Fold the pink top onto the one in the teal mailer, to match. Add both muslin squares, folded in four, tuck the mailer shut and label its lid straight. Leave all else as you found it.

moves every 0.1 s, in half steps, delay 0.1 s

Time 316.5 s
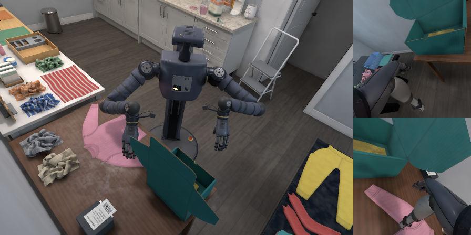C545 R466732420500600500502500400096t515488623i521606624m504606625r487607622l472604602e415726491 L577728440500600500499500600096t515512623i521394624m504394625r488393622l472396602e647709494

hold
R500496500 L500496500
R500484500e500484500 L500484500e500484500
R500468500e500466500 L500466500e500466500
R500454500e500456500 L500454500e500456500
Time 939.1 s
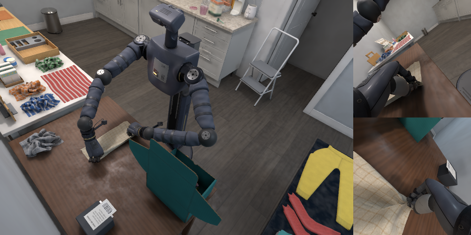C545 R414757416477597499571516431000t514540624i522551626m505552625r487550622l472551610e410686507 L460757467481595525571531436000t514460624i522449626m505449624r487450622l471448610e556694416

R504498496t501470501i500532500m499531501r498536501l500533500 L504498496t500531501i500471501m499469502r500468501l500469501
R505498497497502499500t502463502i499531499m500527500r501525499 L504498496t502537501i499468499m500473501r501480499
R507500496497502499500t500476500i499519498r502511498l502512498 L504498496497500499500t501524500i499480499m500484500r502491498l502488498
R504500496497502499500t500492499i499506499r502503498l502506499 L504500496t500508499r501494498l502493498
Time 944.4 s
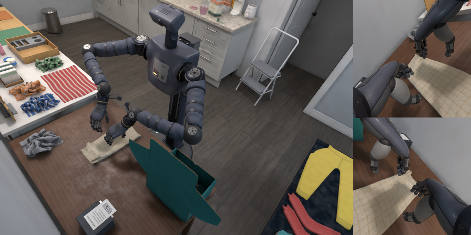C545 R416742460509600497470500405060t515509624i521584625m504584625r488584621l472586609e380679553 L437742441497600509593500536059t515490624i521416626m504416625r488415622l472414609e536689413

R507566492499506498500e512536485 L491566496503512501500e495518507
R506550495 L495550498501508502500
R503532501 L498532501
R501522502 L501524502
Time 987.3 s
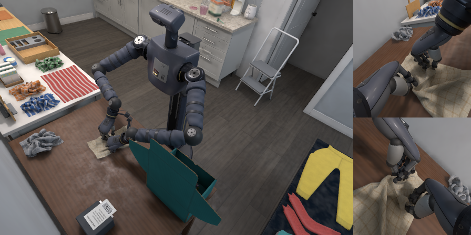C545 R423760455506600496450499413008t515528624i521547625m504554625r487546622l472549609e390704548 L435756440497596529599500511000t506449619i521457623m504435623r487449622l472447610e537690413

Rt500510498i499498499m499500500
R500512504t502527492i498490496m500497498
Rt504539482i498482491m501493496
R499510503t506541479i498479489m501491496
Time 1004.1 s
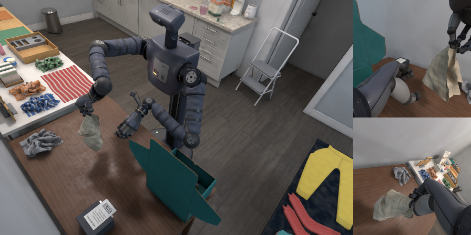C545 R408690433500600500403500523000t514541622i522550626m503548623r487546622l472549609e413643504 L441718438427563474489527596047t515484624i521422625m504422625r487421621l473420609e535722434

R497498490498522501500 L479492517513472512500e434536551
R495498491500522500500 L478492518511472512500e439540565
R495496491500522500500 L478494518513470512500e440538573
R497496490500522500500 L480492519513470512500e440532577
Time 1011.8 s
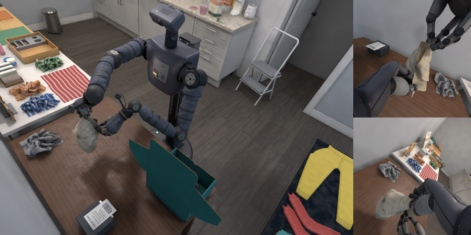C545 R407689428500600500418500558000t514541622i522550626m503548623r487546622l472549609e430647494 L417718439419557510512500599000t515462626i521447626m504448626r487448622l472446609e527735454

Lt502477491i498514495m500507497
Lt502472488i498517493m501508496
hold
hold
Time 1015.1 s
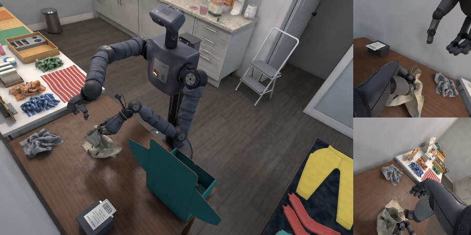C545 R400687433499600500410500544047t515516624i521578625m504578625r487578622l473580609e417643502 L417719439419557510512500599000t515461625i521448626m503448626r487453622l473452609e527735454

R463488528500470500500
R464488527500470500500
R463488525500470500500
R463488525500470500500
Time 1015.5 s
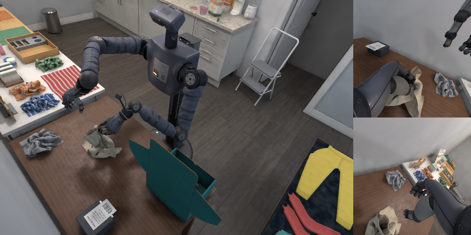C545 R392684438499600500403499523047t515516624i521578625m504578625r487578622l473580609e404639513 L417719439418557510512500599000t515461625i521448626m503448626r487453622l473452609e527736454

R463488528500470500500
R466488526500472500500
R479492515500482500500
hold
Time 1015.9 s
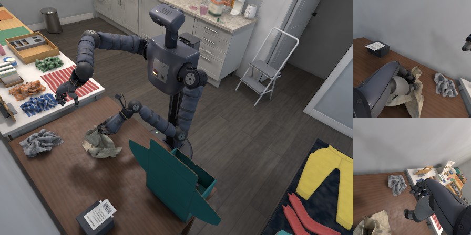C545 R385682444499600500400499504047t515516624i521578625m504578625r487578622l473580609e396637522 L417718440419557510512500599000t515461625i521448626m503448626r487453622l473452609e527736454

hold
hold
hold
hold
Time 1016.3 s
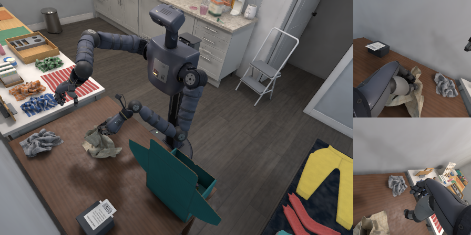C545 R385682443499600500400499503047t515516624i521578625m504578625r487578622l473580609e396637522 L417719439419557510512500599000t515461625i521448626m503448626r487453622l473452609e527736454

R494508510495498498500t500503500i500496500m500496500r500497500l500497500 L503482496498504496500
R490514516490498498500t500505500i500495500m500495500r500495500l500495500 L507466492497506490500
R488516522488498499500i500495500m500495500r500495500 L508460489495508487500
R488518522487498500500t500501500i500499500m500499500r500496500l500497500 L509460491494508488500
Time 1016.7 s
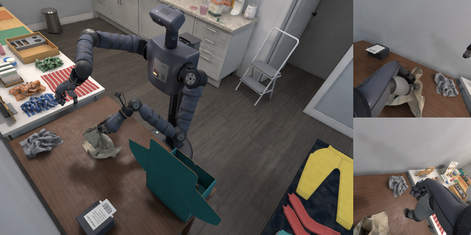C545 R384684445500600495400500502040t515519624i521574625m504574625r487575622l473576609e394638526 L418714438422561511515501599000t515461625i521447626m503448626r487453622l473452609e525734451

R488518522486498498500t501509498i500495499m500497499l500498500e475506539 L509458491494508488500e481470463
R490516521487498497500t500502500i500499500m500499500 L509458491495508489500e479468463
R490514521488498499500t500509499i500495499m500497499 L508460489495508489500
R488516522488498499500t499497501i500501500m500501500 L508460489495508487500
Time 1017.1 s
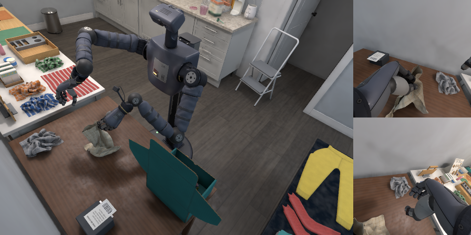C545 R381688450501599484400501500031t515525624i521570625m504571625r487572622l473574609e387640536 L420705436429569513522504597000t515461625i521447626m503448626r487453622l473452609e520726442

R488516522488498499500m500500501 L509458491495508487500
R488518522487498500500t500496501m500501501 L507460492495508489500
R490518521487498500500 L507460492495506489500
R489516519487498497500 L509460491494506488500
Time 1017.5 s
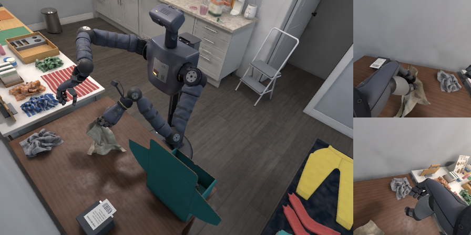C545 R379691454501597476400501499034t515522624i521571625m504572626r487572622l473574609e384643543 L422697434435575514527506596000t515461625i521447626m503448626r487453622l473452609e516721438

R488516520487498497500 L509460491494508488500
R488516522488498499500 L508460489495508489500
R488518522488498499500 L508460489496508488500
R490516521487498500500 L507460492495508487500
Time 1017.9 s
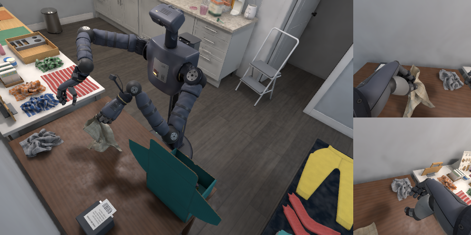C545 R376695458503594466400502497034t515522625i521571625m504572626r487572622l473574609e379648554 L424688432444582514534507594000t515461625i521447626m503448626r487453622l473452609e510712431

R488516522487498500500 L507460492494508488500e483456475
R490516521488498499500 L507460492495506489500
R505512513487498497500 L504456496495506489500
R520506508486498498500e498504523 L497450499494508488500e477440476
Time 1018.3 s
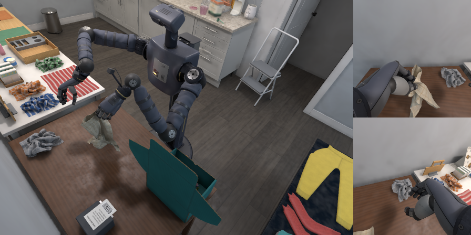C545 R375698462504590457400502495034t515522625i521571625m504572626r487572622l473574609e378652562 L426679430452587514539507592000t515461625i521447626m503448626r487453622l473452609e506702427

R526502507487498500500 L495448503494510488500e483426471
R526500507487498500500 L496448502495508487500e489420470
R526502507486498498500 L496448502495508487500e490422476
R526502507486498498500 L494448501494508488500e492422479
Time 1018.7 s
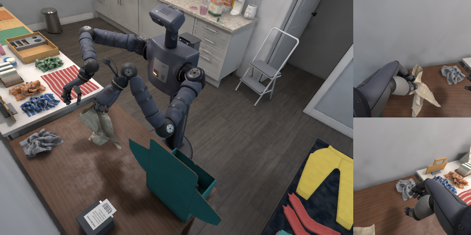C545 R381699463505585447400502493034t515522625i521571625m504572626r487572622l473574609e377653566 L425668431462592513546507589000t515461625i521447626m503448626r487453622l473452609e502686421

R526502507487498500500 L495448503494508488500e495420482
R526502507487496500500 L496448502494508488500e493424490
R526502507486496498500 L496448502494508488500e493426495
R526504507486498498500 L495448503495508489500e497422495
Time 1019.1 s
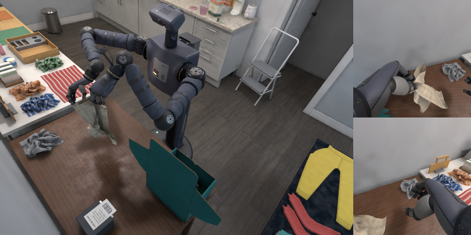C545 R386699464507580440400502491034t515522625i521571625m504572626r487572622l473574609e377654568 L425658431471595510551506586000t515461625i521447626m503448626r487453622l473452609e501673419

R525504505486498498500 L495450503494508488500e497426499
R525502505486498498500 L494448501495508487500e497426504
R526502507487498500500 L495448503495510487500e499426507
R526504507488498499500 L496450504494510488500e501428511
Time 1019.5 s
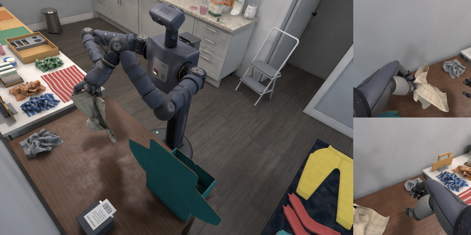C545 R392699465508572431401501489034t515522625i521571625m504572626r487572622l473574609e377658572 L424646431482598508558504581000t515461625i521447626m503448626r487453622l473452609e500652419

R525502505486498498500 L495448503495508489500e501428515
R525500505486498498500 L495448503495508489500e503426519
R526504507486496498500 L495450503494508488500e498432523
R524502508487496500500 L496448502494508488500e498432528
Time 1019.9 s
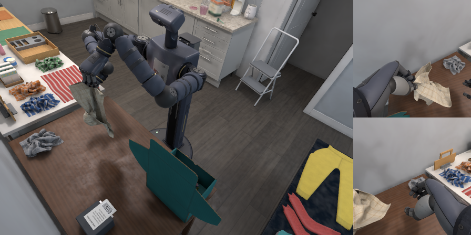C545 R398700466510564424401501487034t515522625i521571625m504572626r487572622l473574609e377662573 L423635432492600504563502577000t515461625i521447626m503448626r487453622l473452609e501637423

R526504507487498500500 L495448503494508488500e500432531
R525502505486498498500 L496452502495506489500e498440532
R515502504 L498470501496504493500e499466521
hold
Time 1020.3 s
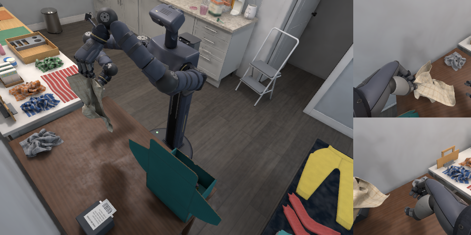C545 R402700467512557419401500486034t515522625i521571625m504572626r487572622l473574609e377665574 L422626432500600501567499575000t515461625i521447626m503448626r487453622l473452609e500626428

hold
hold
hold
hold
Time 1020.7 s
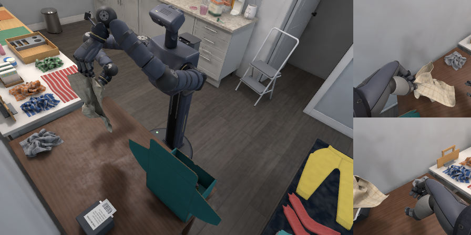C545 R402700467512557419401500486034t515522625i521571625m504572626r487572622l473574609e377665574 L422626432500600501567499574000t515461625i521447626m503448626r487453622l473452609e500625429

hold
hold
hold
hold
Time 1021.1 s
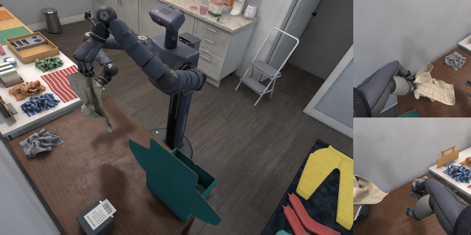C545 R402700467512557419401500486034t515522625i521571625m504572626r487572622l473574609e377665574 L422626432500600500567499574000t515461625i521447626m503448626r487453622l473452609e500625429

hold
hold
hold
hold
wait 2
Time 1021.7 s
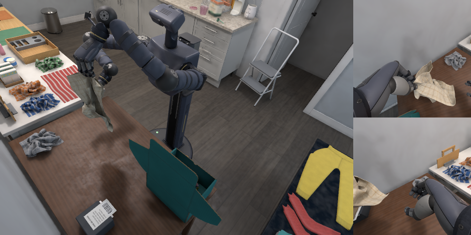C545 R402700467512557419401500486034t515522625i521571625m504572626r487572622l473574609e377665574 L422626432500600500567499574000t515461625i521447626m503448626r487453622l473452609e500625429

hold
hold
hold
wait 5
Re502510499
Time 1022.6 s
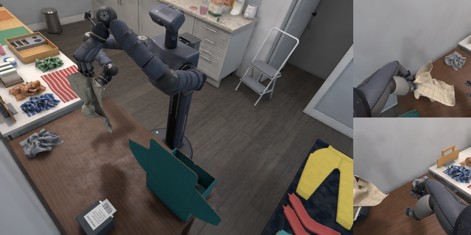C545 R402700467512557419401500486034t515522625i521571625m504572626r487572622l473574609e377665574 L422626432500600500567499574000t515461625i521447626m503448626r487453622l473452609e500625429

R502498499e502532504
Re504550507
Re506558508
Re509562509
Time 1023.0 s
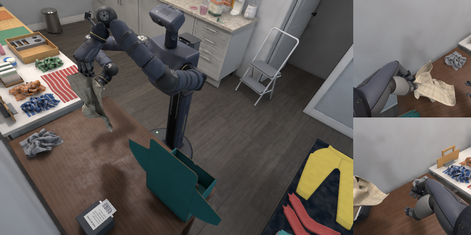C545 R403700467512558419401501486034t515522625i521571625m504572626r487572622l473574609e377671575 L422626432500600500567499574000t515461625i521447626m503448626r487453622l473452609e500625429

Re512560505
Re513558504
Re515560504
Re520562499
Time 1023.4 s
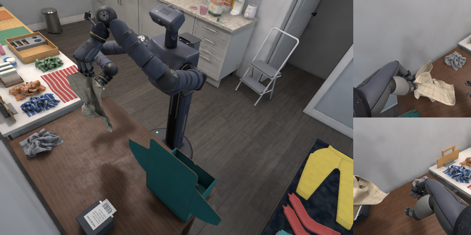C545 R403700467512558419401501486034t515522625i521571625m504572626r487572622l473574609e380687576 L422626432500600500567499574000t515461625i521447626m503448626r487453622l473452609e500625429

Re522564500
Re527564495
Re530566496
Re534566492
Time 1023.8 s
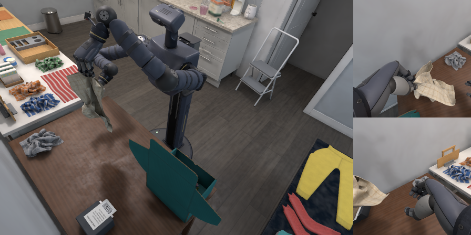C545 R403700467512558419401501486034t515522625i521571625m504572626r487572622l473574609e386701576 L422626432500600500567499574000t515461625i521447626m503448626r487453622l473452609e500625429

Re539568489
Re545568486
Re548568485
Rt500499500r500501500l500501500e553566480
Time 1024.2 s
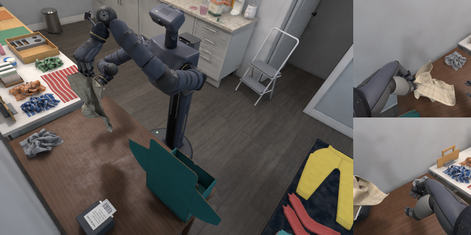C545 R403700467512558419401501485034t515522625i521571625m504572626r487572622l473574609e393712574 L422626432500600500567499574000t515461625i521447626m503448626r487453622l473452609e500625429

R500500500495496507500t500496500i500504501m500503500r500504500l500504500e543548496
R499496498489490519500
R499492498484486526500i500503500
R500492500483484529500
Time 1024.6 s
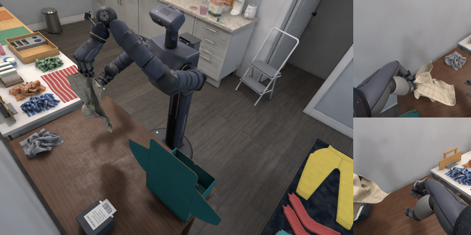C545 R402699466511554417402491481040t515519625i521575626m504574626r487575622l472577609e401721576 L422626432500600501567499574000t515461625i521447626m503448626r487453622l473452609e500625429

R502492499485484528500
R501492497484484526500
R501494497484484526500
R501494497484484526500
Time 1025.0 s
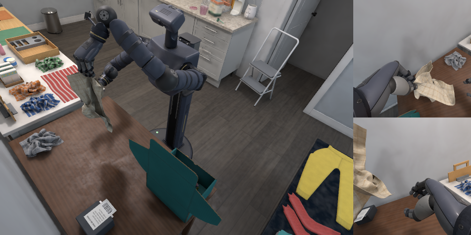C545 R402697466511547412409468472041t515519625i521575625m504575626r487576622l473578609e402720586 L422626432500600501567499574000t515461625i521447626m503448626r487453622l473452609e500625429

R499492498482484527500
R499492498482484527500e505492531
R499492498484484526500
R501494497485484528500
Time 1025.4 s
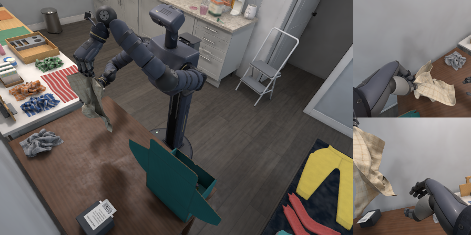C545 R402695465513539409420449467041t515519625i521575625m504575626r487576622l473578609e403719591 L422626432500600500567499574000t515461625i521447626m503448626r487453622l473452609e500625429

R501494497485484528500
R499492498484484526500
R499492498484484526500
R499492498482484527500
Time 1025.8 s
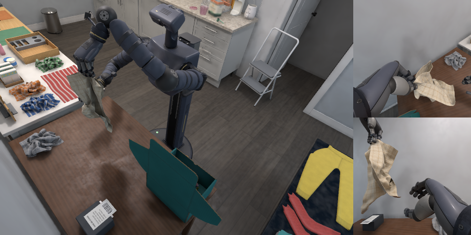C545 R402694465517532407437431465041t515519625i521575625m504575626r487576622l473578609e405720594 L422626432500600500567499574000t515461625i521447626m503448626r487453622l473452609e500625429

R499492498482484527500
R500492496484484526500
R500492496485484528500
R498492496485484528500
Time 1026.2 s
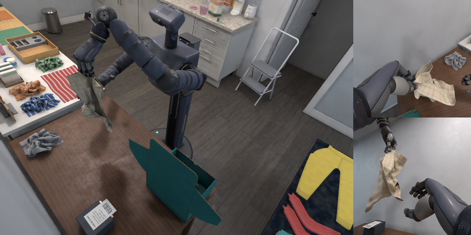C545 R402692464522524406457416468041t515519625i521575625m504575626r487576622l473578609e409725592 L422626432500600500567499574000t515461625i521447626m503448626r487453622l473452609e500625429

R499492498484484526500
R499492498484484526500
R498492496484484526500e507514465
R498492496484484526500
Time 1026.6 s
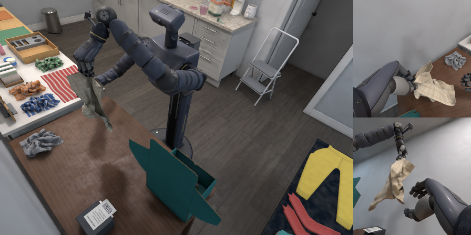C545 R402690463530518406482405476041t515519625i521575625m504575626r487576622l473578609e411729584 L422626432500600500567499574000t515461625i521447626m503448626r487453622l473452609e500625429

R500492496485484528500
R498490496485484528500
R499494498488488520500
hold
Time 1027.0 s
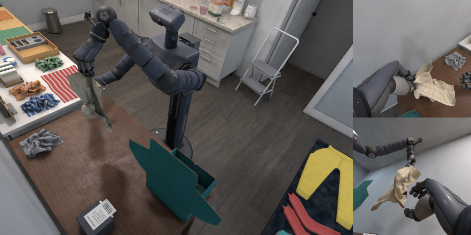C545 R402688463537515408501401485041t515519625i521575625m504575626r487576622l472578609e410729578 L422626432500600500567499574000t515461625i521447626m503448626r487453622l473452609e500625429

hold
R502498499
R505500488500500500500
R509502478
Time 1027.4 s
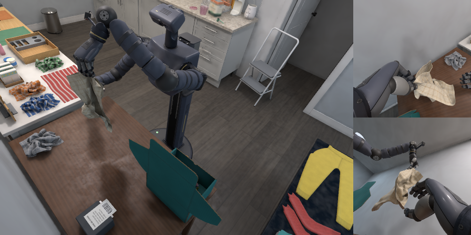C545 R402688462538513409505401488041t515519625i521575625m504575626r487576622l472578609e410729576 L422626432500600500567499574000t515461625i521447626m503448626r487453622l473452609e500625429

R511504472
R512502474497500499500
R512502476
R512504476
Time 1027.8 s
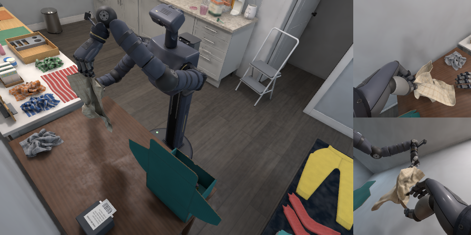C545 R405688457539512409505401489041t515519625i521575625m504575626r487576622l473578609e411730571 L422626432500600500567499574000t515461625i521447626m503448626r487453622l473452609e500625429

R510502475
R510502475
R512504474499500498500
R511502477
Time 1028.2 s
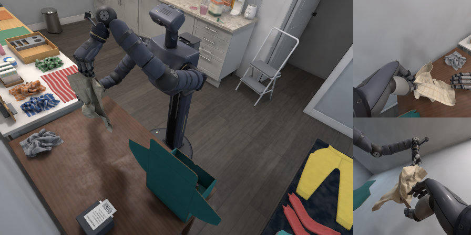C545 R407689451539512409505401489041t515519625i521575625m504575626r487576622l472578609e411730566 L422626432500600500567499574000t515461625i521447626m503448626r487453622l473452609e500625429

R506500486
hold
hold
hold
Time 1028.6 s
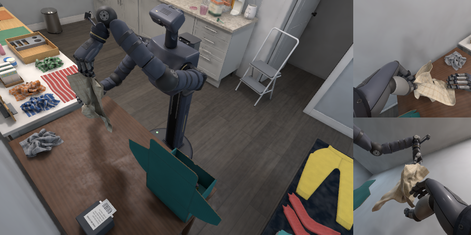C545 R408689448539511409504401490041t515519625i521575625m504575626r487576622l472578609e412730564 L422626432500600500567499574000t515461625i521447626m503448626r487453622l473452609e500625429

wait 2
Rt500506500i500495500m500494500r500495500l500495500
hold
Rt500506500i500495500m500494500r500495500l500495500
Rt500505500i500495500m500494500r500495500l500495500
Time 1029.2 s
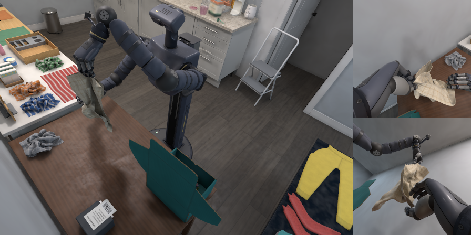C545 R408689449539511409504401489031t515524625i521570625m504569626r487571622l472573609e412730564 L422626432500600500567499574000t515461625i521447626m503448626r487453622l473452609e500625429

Rt500504500i500496500m500494500r500495500l500495500
Rt500504500i500495500m500494500r500495500l500495500
Rt500505500i500495500m500494500r500495500l500495500
Rt500505500i500495500m500494500r500495500l500495500
